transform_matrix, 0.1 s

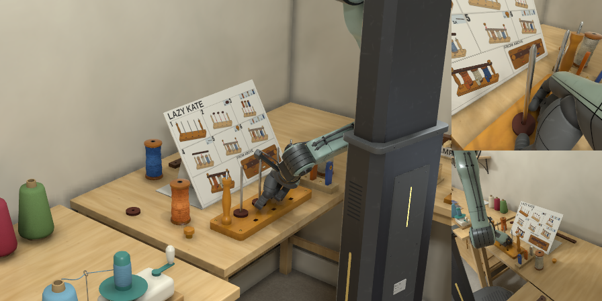R 266 97 27, 36 32 -88, 58 -81 -6, 29, tips 22 23 129, 22 89 131, 8 54 85, -14 50 76. Base. Camera -1205 1341 1013, 73 -56 -39, -60 -80 1
matrix: 0.733 0.577 0.361 0.266 0.484 -0.815 0.319 0.097 0.478 -0.059 -0.876 0.027; gripper: 0.029; thumb: 0.022 0.023 0.129; index: 0.022 0.089 0.131; middle: 0.008 0.054 0.085; ring: -0.014 0.050 0.076
base: 0.000 0.000 0.000

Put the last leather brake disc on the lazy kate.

matrix: 0.733 0.577 0.361 0.266 0.484 -0.815 0.319 0.097 0.478 -0.059 -0.876 0.040; thumb: 0.022 0.023 0.128; middle: 0.008 0.053 0.089; ring: -0.014 0.049 0.080
